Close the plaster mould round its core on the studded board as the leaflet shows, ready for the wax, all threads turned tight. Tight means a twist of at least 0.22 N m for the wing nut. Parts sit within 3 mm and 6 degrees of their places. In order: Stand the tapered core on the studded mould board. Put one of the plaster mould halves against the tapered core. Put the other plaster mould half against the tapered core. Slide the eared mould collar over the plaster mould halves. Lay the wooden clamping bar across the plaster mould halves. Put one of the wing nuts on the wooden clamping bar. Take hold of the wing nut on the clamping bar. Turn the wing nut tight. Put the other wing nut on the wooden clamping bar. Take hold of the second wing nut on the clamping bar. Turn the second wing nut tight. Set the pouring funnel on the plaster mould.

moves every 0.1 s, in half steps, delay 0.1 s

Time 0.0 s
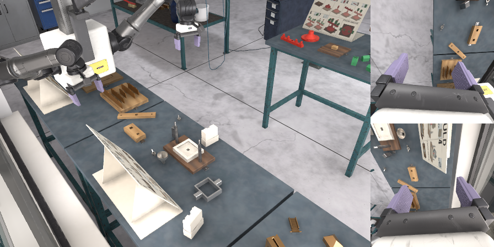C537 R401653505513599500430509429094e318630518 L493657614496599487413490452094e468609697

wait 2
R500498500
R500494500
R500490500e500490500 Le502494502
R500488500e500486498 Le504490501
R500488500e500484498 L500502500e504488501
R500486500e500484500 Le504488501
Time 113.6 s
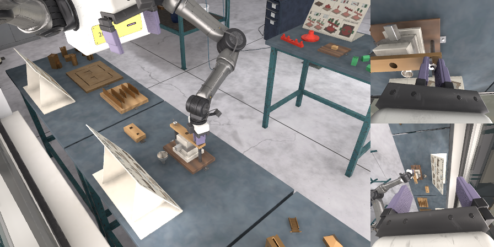C537 R471565419513599500430509429094e388543432 L502717508499600500538501407016e541636572

L498500500500538500500
L498500500500538500500
L498500500500538500500
L498500500500538500500
L498500500500536500500
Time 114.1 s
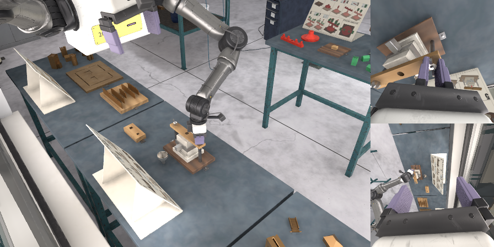C537 R471565419513599500430509429094e388543432 L502717508499600500505501400016e542634570

L498500500500524500500
hold
L500500500500496500500
hold
hold
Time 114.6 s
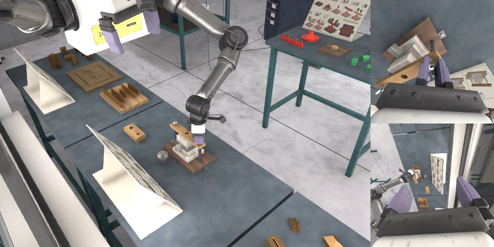C537 R471565419513599500430509429094e388543432 L502717508499600501494501400016e543633569

hold
hold
L500500500500498500534
hold
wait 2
L500500500
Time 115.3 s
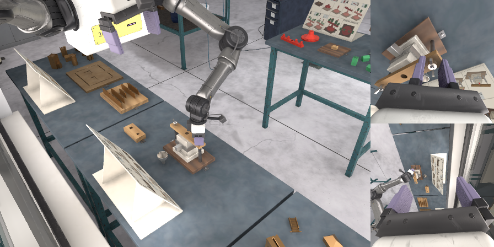C537 R471565419513599500430509429094e388543433 L502717508499600501495500400035e543633569

hold
hold
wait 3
L500492500
L500480500
L498464500
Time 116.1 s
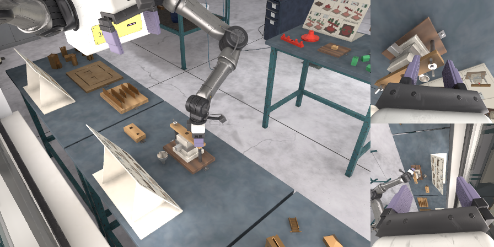C537 R471565419513599500430509429094e388543432 L502717509499600501495501400050e543632569

L494450501499502496518
L482450504500506490500
L467460507499510484500
L447480511498514478500
L435498513496516472500
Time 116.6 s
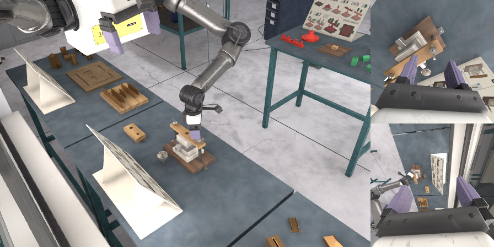C537 R471565419513599500430509429094e388543432 L498705509507600500491500400064e545629567

L429514512494518469500
L429526512494518469500
L429532512492518471500
L429536510492518471500
L433538511492518469500
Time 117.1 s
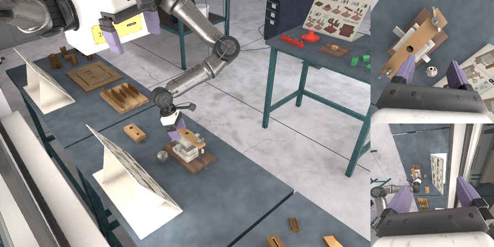C537 R471565419513599500430509429094e388543433 L480709513533594491474500403068e532638555

L435542509490518469500
L438546508488518472500
L442548506489518474500e415536472
L453550501487518474500
L465548497487516478500
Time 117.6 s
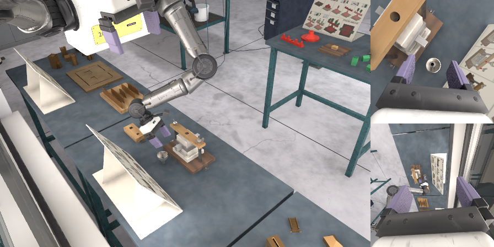C537 R471565419513599500430509429094e388543432 L463721515555580475458500409068e509650545

L481536498493510485500
L493522497496506491500
L500512498497504495500
hold
hold
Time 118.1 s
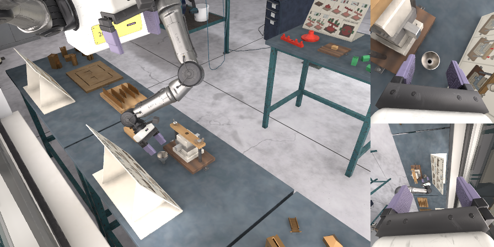C537 R471565419513599500430509429094e388543432 L458730514563569464450500413068e498655544

hold
L509512496e504508511
L519528492502500502500e507516527
L526540489e504522538
L528544486500502500500e498518531
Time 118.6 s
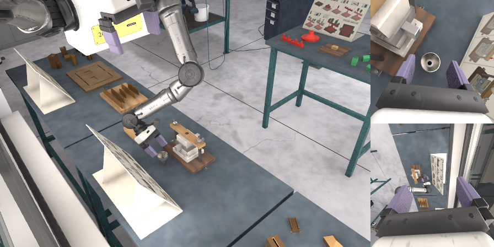C537 R471565419513599500430509429094e388543433 L459733513562570464450500413068e498657546

L520536490
L513522493
L505510497
hold
hold
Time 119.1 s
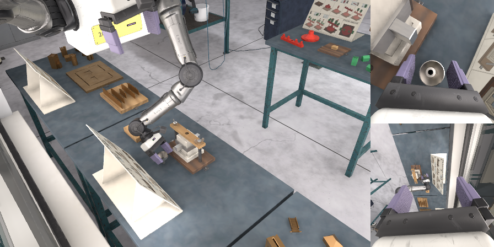C537 R471565419513599500430509429094e388543432 L464741510562570464449500414068e497660550

L500498500500500500467
hold
hold
hold
hold
hold
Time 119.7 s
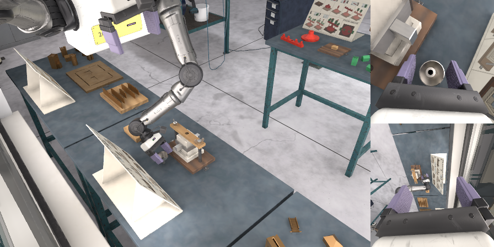C537 R471565419513599500430509429094e388543432 L464740510562570464449500414061e498660550

hold
hold
hold
hold
L500494500
L500482500
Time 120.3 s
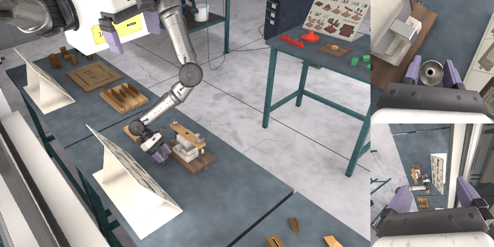C537 R471565419513599500430509429094e388543432 L464740511562570464449500414047e498660550

L502460500
L504438501
L511420504500504500500
L522412508500508500500
L539412512500510500500
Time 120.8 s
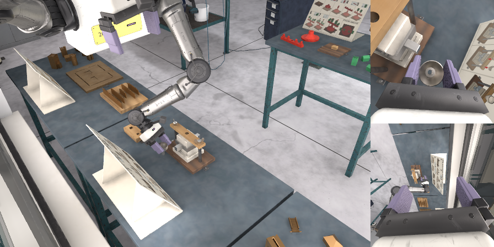C537 R471565419513599500430509429094e388543433 L466725511560570462447500415047e506655549

L553418518500512500500e580446500
L564426524500514498500
L571436527500514498500
L571456530500514500500e580456551
L569476529500514500500e570474576
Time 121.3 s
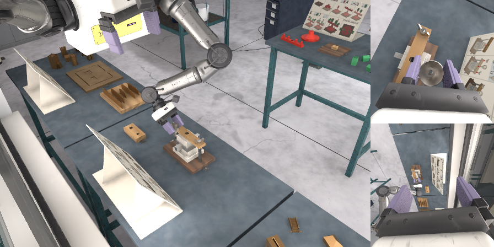C537 R471565419513599500430509429094e388543432 L482705517555570455437500422047e527641552

L553500522500510500500e546490574
L535516513498506498500e522504559
L516520507498504498500e508510539
L505516505500502500500e501512524
L502506500e498506513
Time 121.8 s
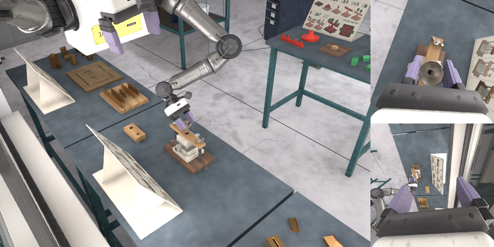C537 R471565419513599500430509429094e388543432 L492706522552570451432500427047e538639568

hold
hold
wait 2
L500504500
L498506502
L498510502
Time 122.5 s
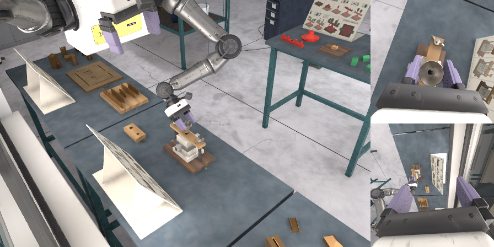C537 R471565419513599500430509429094e388543432 L492707522552570451432500427047e538640570

L500510502
L500510500502500500500
L500512500
L500512500
L500512500
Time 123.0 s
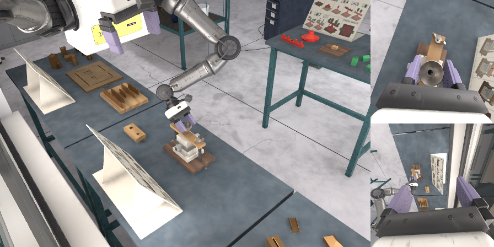C537 R471565419513599500430509429094e388543432 L492710522552570451432501427047e537641570

L500510500
L500510500
L500510500
L500512500
L500510500
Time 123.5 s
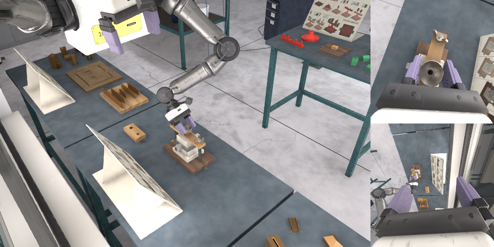C537 R471565419513599500430509429094e388543432 L492713522552570451432500427047e536642570

L500500500
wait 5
L500500500500500500515
hold
hold
hold
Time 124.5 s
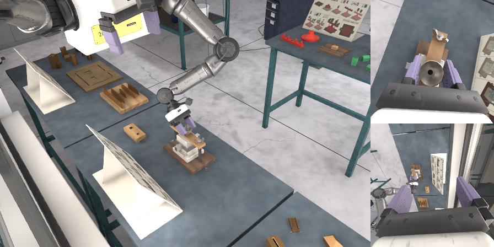C537 R471565419513599500430509429094e388543432 L492714522552570451432500427047e536642570

hold
hold
hold
hold
L495492505
L490482510
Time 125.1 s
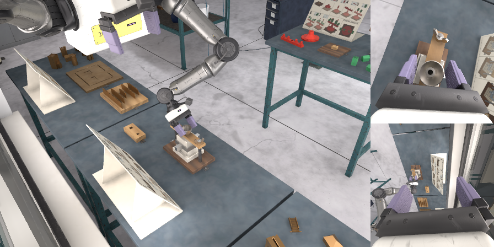C537 R471565419513599500430509429094e388543432 L492713522552570451432500427062e536642570

L485466515
L480450520e504502518
L476436523e504506528
L476428523e504502520
L479426518e505496503
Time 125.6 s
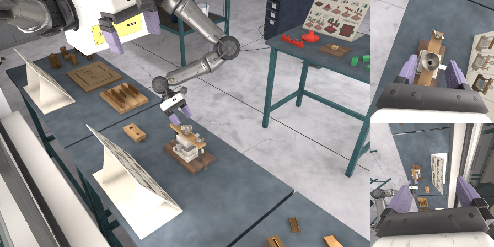C537 R471565419513599500430509429094e388543432 L487700528552570452431500427062e536643574

L485430515
L490448512
L493468507
L498486502
hold
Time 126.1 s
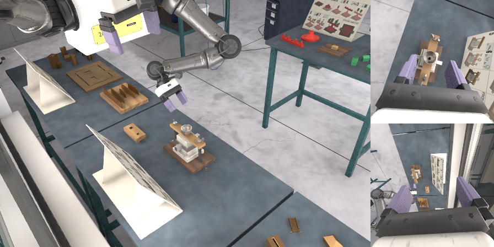C537 R471565419513599500430509429094e388543432 L483686531552570451431500427062e538641574

L500500500
hold
hold
hold
hold
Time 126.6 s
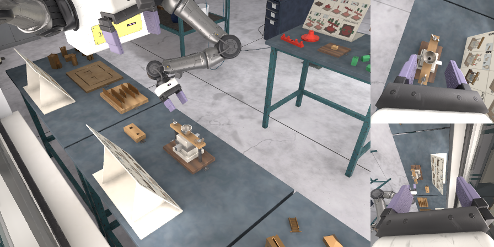C537 R471565419513599500430509429094e388543433 L483686531552570451431501427062e537641574

hold
hold
hold
hold
hold
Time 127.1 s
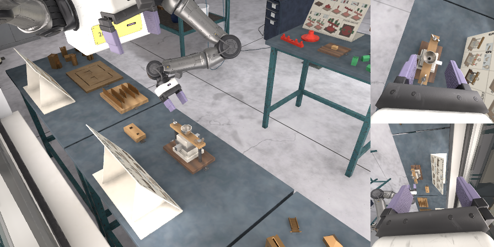C537 R471565419513599500430509429094e388543432 L483686531552570451431501427062e537641574

done
